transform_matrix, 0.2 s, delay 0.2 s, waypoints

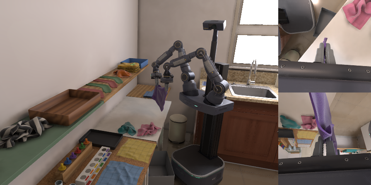R 333 -351 1060, 28 61 -74, -91 42 0, 6. L 368 -154 1063, 2 8 -100, 98 -20 0, 3. Base. Camera 1532 1277 1670, -49 -81 -33, -86 51 1
right matrix: -0.317 -0.906 0.280 0.333 -0.672 0.423 0.608 -0.351 -0.669 0.005 -0.743 1.060; gripper: 0.006
left matrix: 0.203 0.979 0.022 0.368 0.975 -0.204 0.085 -0.154 0.088 0.004 -0.996 1.063; gripper: 0.003
base: 0.000 0.000 0.000

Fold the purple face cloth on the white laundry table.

right matrix: -0.318 -0.906 0.280 0.334 -0.671 0.424 0.608 -0.352 -0.669 0.005 -0.743 1.060
left matrix: 0.200 0.980 0.024 0.368 0.976 -0.201 0.084 -0.154 0.087 0.006 -0.996 1.063; gripper: 0.000
base: 0.000 -0.001 0.001
